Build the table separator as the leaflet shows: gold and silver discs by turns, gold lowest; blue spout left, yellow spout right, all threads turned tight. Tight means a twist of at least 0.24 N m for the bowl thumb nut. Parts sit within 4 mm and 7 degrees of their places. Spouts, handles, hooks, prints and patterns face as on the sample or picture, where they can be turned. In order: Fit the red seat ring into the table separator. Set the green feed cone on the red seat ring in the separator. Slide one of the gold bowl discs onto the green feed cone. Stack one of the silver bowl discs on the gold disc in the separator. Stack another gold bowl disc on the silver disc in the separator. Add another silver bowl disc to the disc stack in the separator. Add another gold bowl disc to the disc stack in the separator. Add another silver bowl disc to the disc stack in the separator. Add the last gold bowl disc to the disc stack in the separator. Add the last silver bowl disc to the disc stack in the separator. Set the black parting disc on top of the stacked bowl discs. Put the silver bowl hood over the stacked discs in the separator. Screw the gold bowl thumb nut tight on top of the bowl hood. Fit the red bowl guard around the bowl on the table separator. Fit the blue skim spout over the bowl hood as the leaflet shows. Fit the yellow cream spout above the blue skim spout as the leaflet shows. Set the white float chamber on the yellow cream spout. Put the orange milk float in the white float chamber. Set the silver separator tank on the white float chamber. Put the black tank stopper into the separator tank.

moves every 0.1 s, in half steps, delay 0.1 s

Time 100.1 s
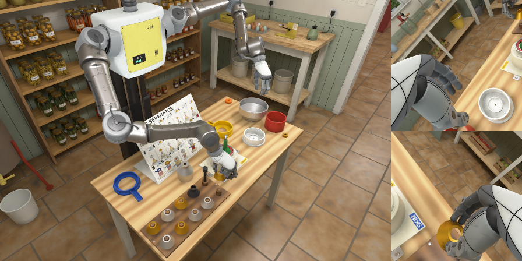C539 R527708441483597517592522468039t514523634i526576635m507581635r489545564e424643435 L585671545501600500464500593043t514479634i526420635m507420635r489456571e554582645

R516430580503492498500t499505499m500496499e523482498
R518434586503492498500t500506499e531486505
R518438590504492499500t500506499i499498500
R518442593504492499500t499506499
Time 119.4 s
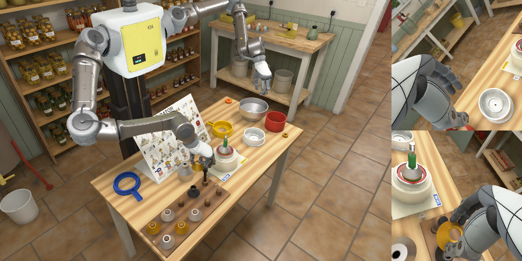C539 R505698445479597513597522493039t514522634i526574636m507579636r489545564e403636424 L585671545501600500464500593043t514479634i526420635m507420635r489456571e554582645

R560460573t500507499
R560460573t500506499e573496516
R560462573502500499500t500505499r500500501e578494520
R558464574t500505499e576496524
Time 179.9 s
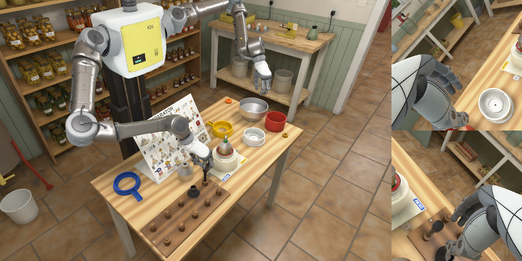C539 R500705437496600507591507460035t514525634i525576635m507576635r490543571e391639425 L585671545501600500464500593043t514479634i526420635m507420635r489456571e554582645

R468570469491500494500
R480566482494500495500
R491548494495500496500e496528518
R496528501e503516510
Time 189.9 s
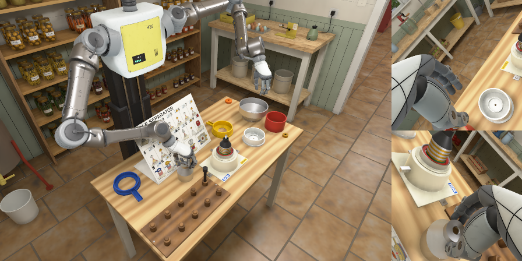C539 R484721460500600500597500476039t514523634i526578635m507578635r490544571e381649432 L585671545501600500464500593043t514479634i526420635m507420635r489456571e554582645

Rt500498500i500495500m500495500
Ri500495500m500499500
Rt500507499i499498499m500497499r500500499
Rt502519497i499495499m500493498r500500497
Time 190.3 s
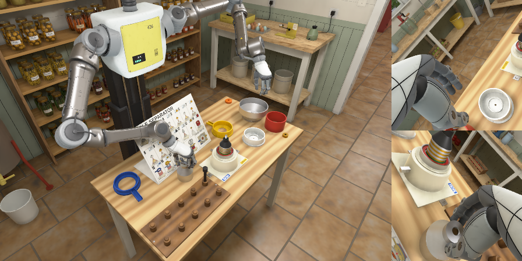C539 R485721460500600500597500476036t514521634i526574635m507575635r490544571e381649432 L585671545501600500464500593043t514479634i526420635m507420635r489456571e554582645

Rt502522495i499494498m499492497
Rt501519496i499492498r500500497
R498498501t501520495i499489497m499489496r500500497
R498488501t501520495m500488496r500500497
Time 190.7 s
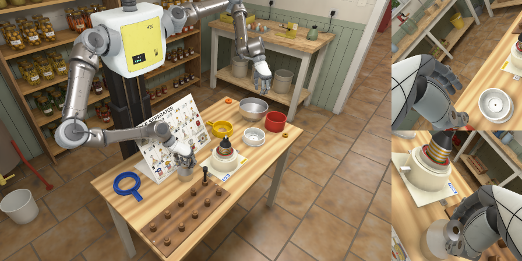C539 R485721460500600500597500476033t514525634i526574635m506575635r490544567e381649432 L585671545501600500464500593043t514479634i526420635m507420635r489456571e554582645

R498472501t501521495r500500497
R501448502t501522494r500500497e508472480
R504426502t502523494r500501497e515460472
R511410505t501523494r500501497e522454469
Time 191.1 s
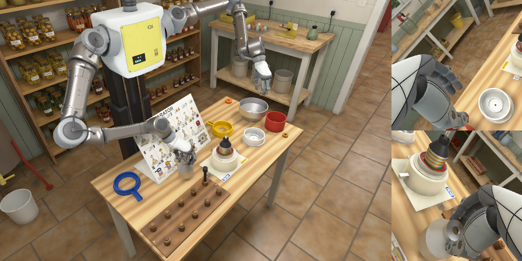C539 R485711460500600500597500476033t514525634i526574635m507574635r490544563e382644428 L585671545501600500464500593043t514479634i526420635m507420635r489456571e554582645

R520404510t501522494e533454471
R532406517t501522494r499501498e547460476
R541410520t501522494e560464481
R552416524t501522494r499501499e573466485
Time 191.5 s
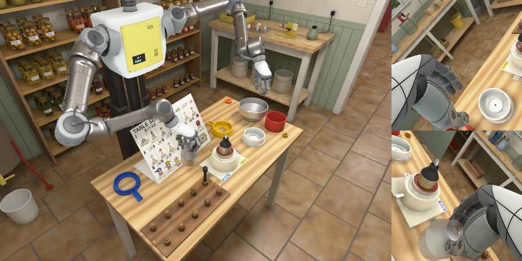C539 R492692464500600500597500476033t514525634i526574635m507574635r489546561e391635423 L585671545501600500464500593043t514479634i526420635m507420635r489456571e554582645

R560424525t501522494i498489497e582470490
R567432531t501522494e589474497
R571438533t501522494e592476505
R576444534t501522494e594478511
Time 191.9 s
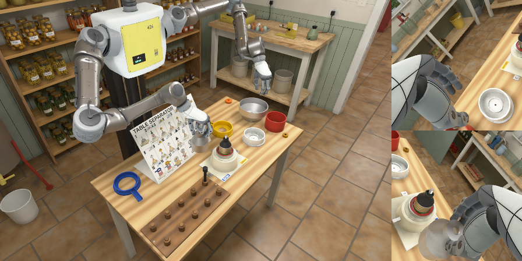C539 R507677470499600500597500476033t514525634i526574635m507574635r488546560e410629423 L585671545501600500464500593043t514479634i526420635m507420635r489456571e554582645

R579450534t501522494e594480518
R580456536t501522494e594480524
R579462537500500497500t501522494e587480528
R575478535t501522494e578490533
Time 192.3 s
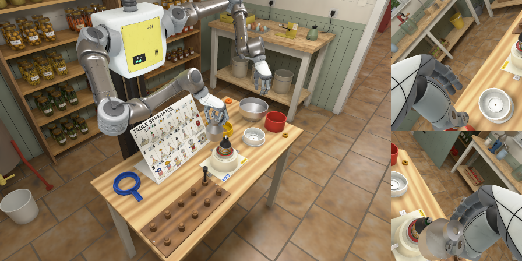C539 R525668478499600500597501476033t514525634i526574635m507574635r488546560e430625428 L585671545501600500464500593043t514479634i526420635m507420635r489456571e554582645

R565496529t501522494e565500535
R540512518t501522494e538508525
R513518508t501522494
R498512501t501522494
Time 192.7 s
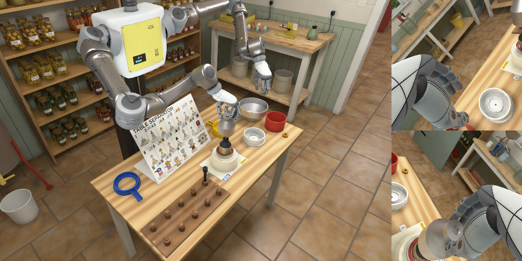C539 R535670483500600500597500476033t514525634i526574635m507574635r488546560e439626433 L585671545500600500464500593043t514479634i526420635m507420635r489456571e554582645

Rt501522494
Rt501522494
Rt501522494
Rt501522494
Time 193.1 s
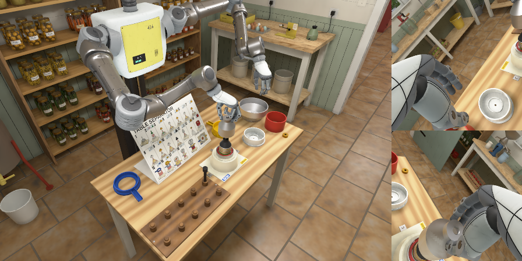C539 R535670483500600500597500476033t514525634i526574635m507574635r488546560e439626433 L585671545501600500464500593043t514479634i526420635m507420635r489456571e554582645

R497500500496500501500t500522494
R497506500494500502500t500522494
R497520500492500503500t500522494
R498536501493500500500t500522494
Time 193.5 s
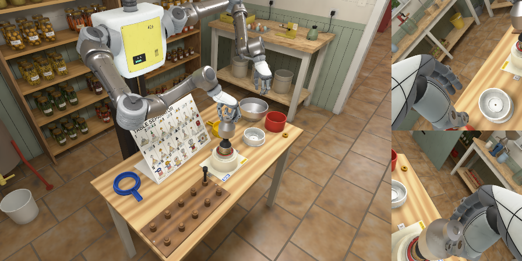C539 R535673482499600496597500476033t514525634i526574635m507574635r488546560e441627434 L585671545501600500464500593043t514479634i526420635m507420635r489456571e554582645

R498552501496500501500t500522494
R497562500t500522494
R497564500t500522494e492534513
R496562501t500522494e492532513
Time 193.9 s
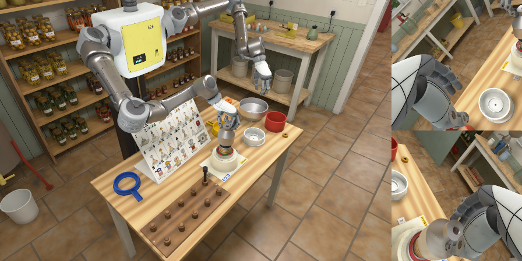C539 R535686482498600494597501476033t514525634i526574635m507574635r488546560e440634437 L585671545501600500464500593043t514479634i526420635m507420635r489456571e554582645

R496550501t500522494e494526512
R496538501t500522494e495520511
R497528500t500522494e497516510
R496522501t500522494e497514507
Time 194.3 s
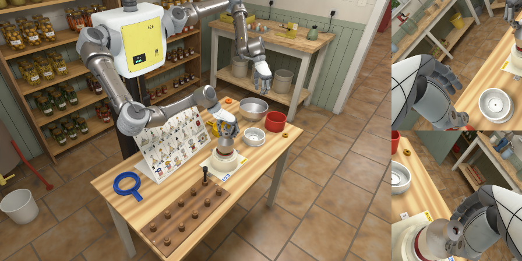C539 R535696482498600494597500476033t514525634i526574635m507574635r488546560e438639440 L585671545501600500464500593043t514479634i526420635m507420635r489456571e554582645

R496514501t500522494e499510506
R497512500t500517496i499492498m500491497e501506504
R497506500t500506499i500497499m500497499
R497502500t500499500i500501500m500501500
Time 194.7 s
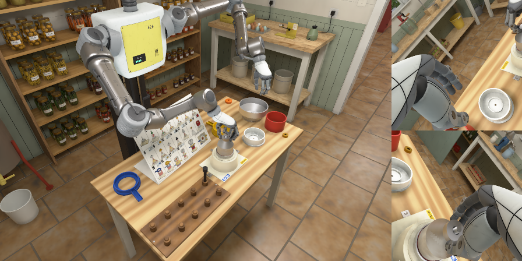C539 R535699482498600494597500476033t514525634i526574635m507574635r488546560e438640440 L585671545501600500464500593043t514479634i526420635m507420635r489456571e554582645

hold
Ri500501500m500501500
Rt500499500i500501500m500501500
Rt500498500i500503500m500503500
Rt499494500i500507500m500508500r500499503
Rt499495500m500506500r501498506
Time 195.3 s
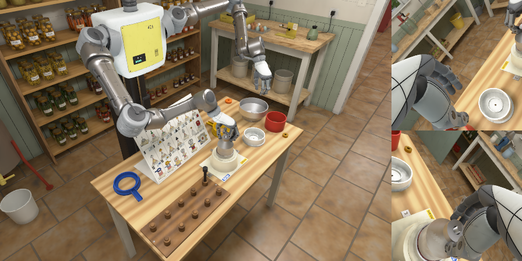C539 R535699482498600494597500476040t514522634i526578635m507578635r488546560e438640440 L585671545501600500464500593043t514479634i526420635m507420635r489456571e554582645

Rt500498500r501497507
Ri499501500r501499507
R496490501 L502502499500498500500
R496478501r500500503 L510510497500494500500
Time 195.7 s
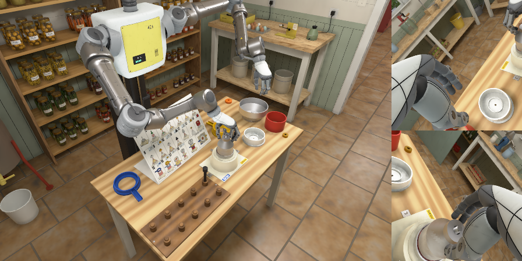C539 R535699482498600494597500476048t513518634i526583635m507583635r490543569e438640440 L585671545501600500464500593043t514479634i526420635m507420635r489456571e554582645

R491458494502502499500 L523524494500484500500
R481438487 L540540491500476500500
R465432471502502499500 L551552485500470500500
R446436455502504499500e453460452 L558556485499466498500
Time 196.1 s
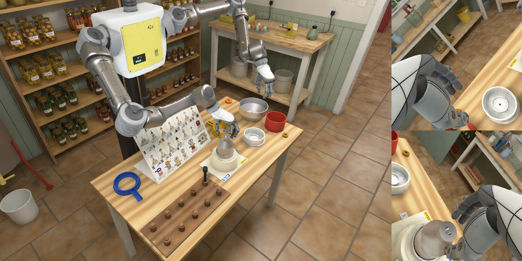C539 R532689480499600495597500475048t513519634i525583635m507583635r489543571e434635435 L592678543500600500452500587043t514479634i526420635m507420635r489456571e557591641

R432448443503504500500e435460448 L560558484499464498500
R423460437503502500500e422466450 L560560484500462497500
R419472435503502500500e414472456 L563562484500462497500e515572449
R419478435e411472463 L567566484500464497500
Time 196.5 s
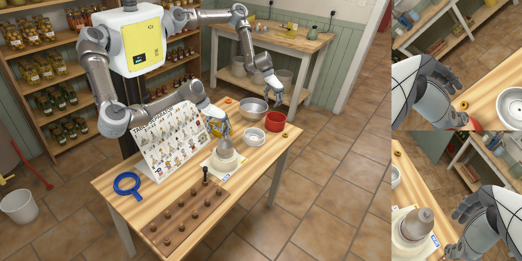C539 R518679468500600497596499472048t513519634i525583635m507583635r489543571e417628424 L606692540499600500430499571043t514479634i526420635m507420635r489456571e560606633

R418484434501502502500e405470467 L569570482500466497500
R418486434503504500500e401468473 L565574485499464498500
R418486434e403462479 L558574485500464497500
R418488434501502502500e402460484 L549572486500464497500
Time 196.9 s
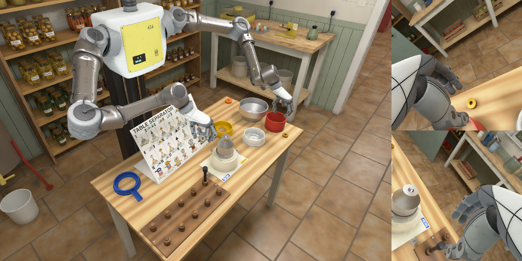C539 R501676453500600498596499470048t513519634i525583635m507583635r489543571e395621418 L621708537499600500413499550043t514479634i526420635m507420635r489456571e562621620

R418486434503504500500e403458491 L540568491500462497500
R419486435e403452496 L531568492500462497500
R423488437502502499500e412448502 L523562494500464497500
R429488443502502499500e419454507 L515556497500468497500
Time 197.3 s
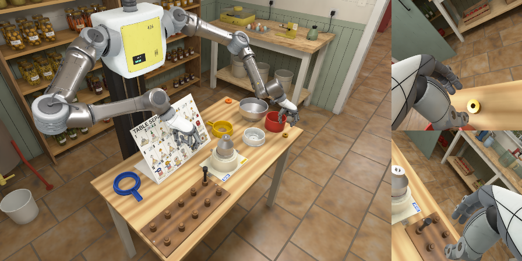C539 R484673439500600499595499469048t513519634i525583635m507583635r489543571e373611417 L629724534498600500403498525043t514479634i526420635m507420635r489456571e559635606

R443490455e440466509 L507544500500474497500
R465494471500502500500e466472505 L500528500500482497500
R481496487e487486502 L500512500500490497500
L500504500
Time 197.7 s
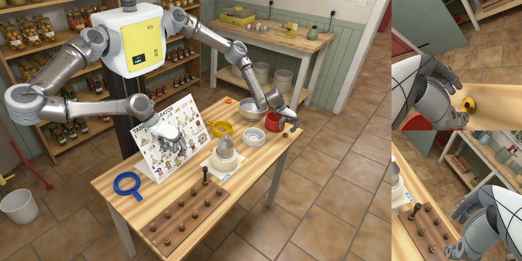C539 R474671430501600500595499467048t513519634i525583635m507583635r489543571e363605418 L631732534499600500400499508043t514479634i526420635m507420635r489456571e556642600

hold
hold
R498498501
hold
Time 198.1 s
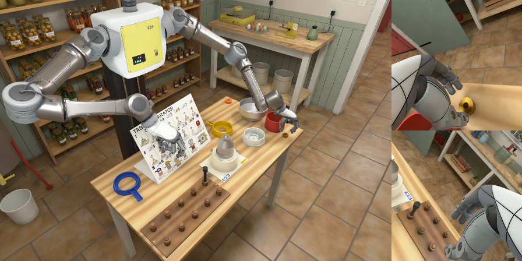C539 R473671430501600500594499467048t513519634i525583635m507583635r489543571e363605418 L631732534500600500400500507043t514479634i526420635m507420635r489456571e556642599

hold
L500496503
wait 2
L498498501
L498506501
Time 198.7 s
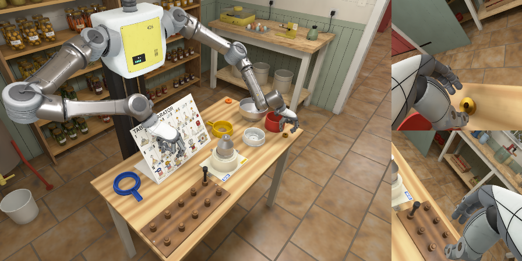C539 R473671430501600500594499467048t513519634i525583635m507583635r489543571e363605418 L631732534500600500400500507043t514479634i526420635m507420635r489456571e556642599

L498514501
L498524501
L498530501499500498500
L500524503
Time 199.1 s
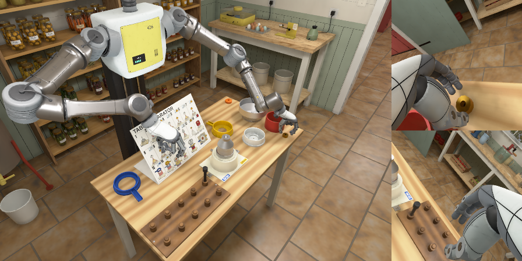C539 R473671430501600500594499467048t513519634i525583635m507583635r489543571e363605418 L631738534500600500400500507043t514479634i526420635m507420635r489456571e554645596

L498516501t500497500i500501500m500502500
L498508504t501494500i500504500m500505500
Lm500505500
L498498501t501495500i500504500m500505500
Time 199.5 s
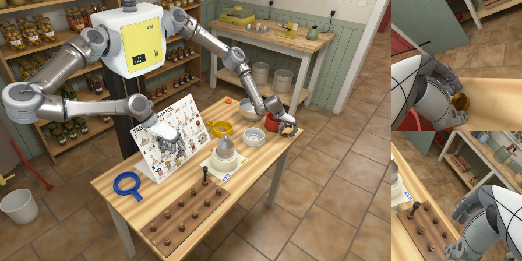C539 R473671430501600500594499467048t513519634i525583635m507583635r489543571e363605418 L631740534500600500400500507035t514474634i526423635m507424635r489456571e553647595

Lt500501500i500504500m500505500
Li500504500m500505500
Li500504500m500501500
Li500504500
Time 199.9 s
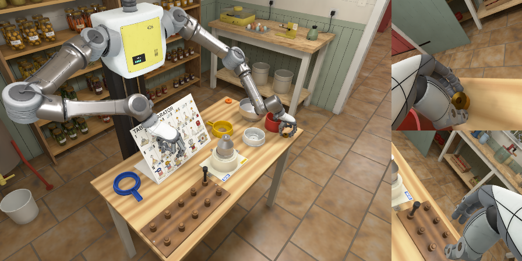C539 R473671430501600500594499467048t513519634i525583635m507583635r489543571e363605418 L632740534500600500400500507031t514475634i526428635m507428636r489456571e553647595

Li500504500
Li500504500
L497488502500502500500t500496499i500501499m500502499
L493474500500506500500t501491498i499502499m500505498r500500498
L475458489500512500500t501492499m500504499r500500497
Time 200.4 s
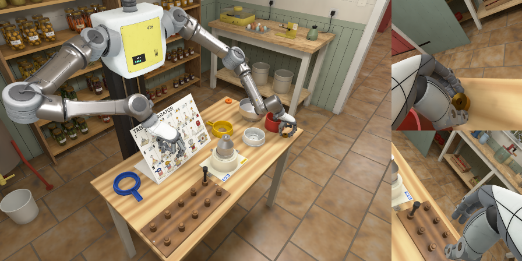C539 R473671430501600500594499467048t513519634i525583635m507583635r489543571e363605418 L631739534500600500400500508029t514474634i526430635m507428635r489456571e554645597

L452446478500518500500t500495499r500500497
L432442468500520500500t500497500i500502500m500502500r500500497e515466538
L423444462498518501500t499503501i501498501m500499501r500500503e515468528
L417446456500514503500t500500502i501501501m500503501
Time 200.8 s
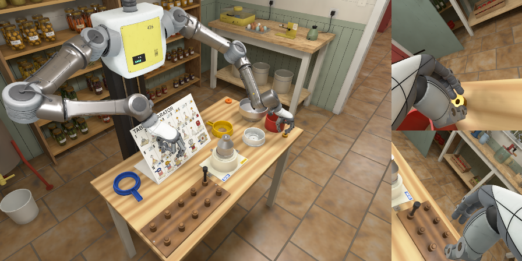C539 R473671430501600500594499467048t513519634i525583635m507583635r489543571e363605418 L620728528501600500402501521019t516467633i525433635m507432634r489456567e557639607

L414448456501512502500t500499501i500503501m500503501
L414450456501514502500t501496500i500505500m500505500
L414450456500516503500t501494500i500506500m500505500e508484497
L414450456500518503500i500506500m500505500e509484491
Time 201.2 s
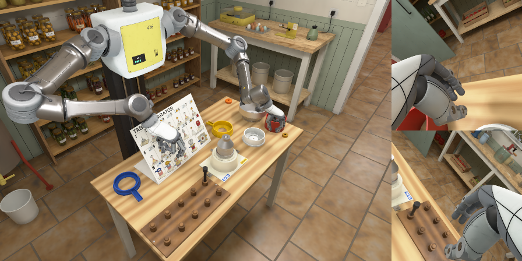C539 R473671430501600500594499467048t513519634i525583635m507583635r489543571e363605418 L602717519501600500405501531014t516466634i526435636m507436635r489456571e558635609

L414452456500518500500t501496500i500505500m500505500e508488487
L414454456500518500500t501496500i500506500m500505500e506494481
L413452454501518502500t501496500i500506500m500505500e507492475
L413452454500518503500t501496500e506494471
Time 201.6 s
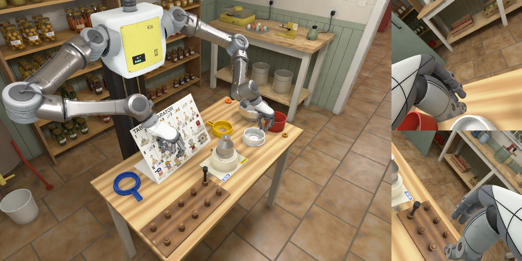C539 R473671430501600500594499467048t513519634i525583635m507583635r489543571e363605418 L584707509501600500410501543002t517461634i526442636m507442636r489456571e560633606

L414452456500518503500t501496500e505496466
L415450458501518502500t501496500e505496462
L415452458500516500500t500499499i500501499m500501499e504496455
L414454456500516500500t500494498i499503498m500503498r500500499
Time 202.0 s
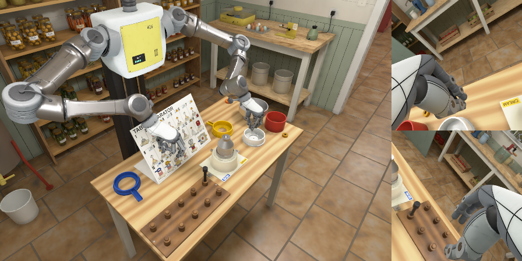C539 R473671430501600500594499467048t513519634i525583635m507583635r489543571e363605418 L566696499500600500416501555000t517457635i526445636m507445636r489456571e561632599

L414454456501514502500t501489496i498506497m500506497r500500497
L412458457501514502500t501490497i498505498
L414464456500518500500t500498500i499502500m500501500r500500497e494504437
L419482460500522500500r500500497e493504443
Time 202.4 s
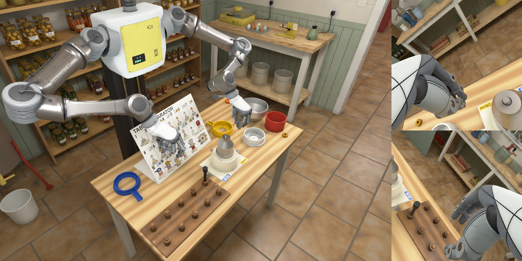C539 R473671430501600500594499467048t513519634i525583635m507583635r489543571e363605418 L547687489500600500423500564000t518455634i525445635m507447634r489456569e560633587

L431500466501524502500t500498499r500500497e492508454
L458512479500518503500t500497499r500499497e492510476
L481518494498512501500t500497499r500499499e495508496
L495514504t500497499
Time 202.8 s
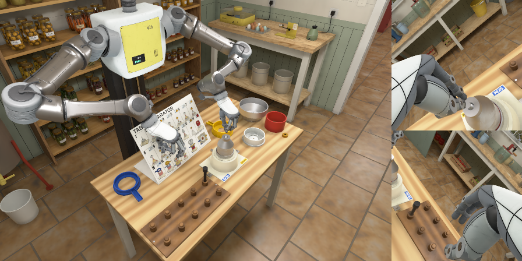C539 R473671429501600500594499467048t513519634i525583635m507583635r489543571e363605418 L535688482500600500433500574000t517456634i525445636m507447635r489455565e559635581

L501504504t500497499i500502499
Lt500497499
Lt500497499
Lt500497499
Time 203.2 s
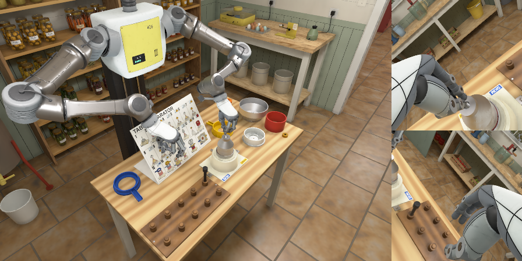C539 R473671430501600500594499467048t513519634i525583635m507583635r489543571e363605418 L534689482500600500434500575000t517456634i526446636m507447635r489455565e559635581

Lt500497499i499502499
Lt500497499
L501500504t500497499
Lt500497499
Lt500497499
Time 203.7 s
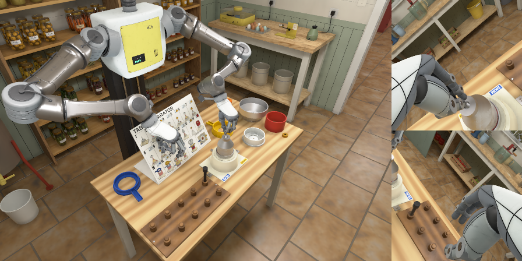C539 R473671430501600500594499467048t513519634i525583635m507583635r489543571e363605418 L535689482500600500434500575000t517456634i526445635m507447635r489455565e559636582

Lt500497499
Lt500497499
L500492503t500497499
L500482503t500497499
L513482508500492500500t500499500i500500499m500498500
L534490520500482500500t498509500i501490501m500488501r500501503
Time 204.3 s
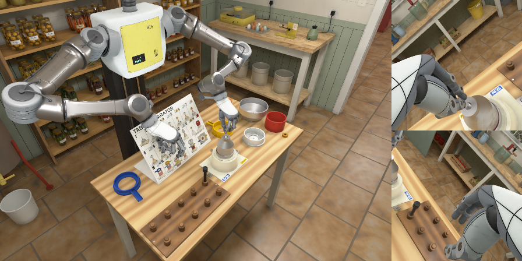C539 R473671430501600500594499467048t513519634i525583635m507583635r489543571e363605418 L536687483500600500433500574000t517456634i526445635m507446635r489455565e559634582

L556506533500478500500t497519500i501483501m501479501r500501505
L575520542500480500500t496522500i500482500m500477500r500501505e508494546
L583530546500482500500i499483500e507492551
L584536548500486500500t499507500m499492500r500500502e505494551
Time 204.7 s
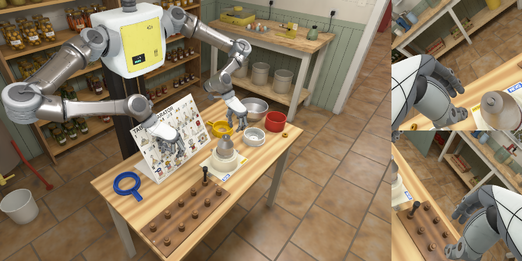C539 R473671430501600500594499467048t513519634i525583635m507583635r489543571e363605418 L551691491499600500422500563037t514477634i526426636m507422635r489456570e561633591

L583538546499486498500i500494500e501496549
L582540545499484498500e499500543
L580540546500484500500e497502537
L580540546500482500500e497504530
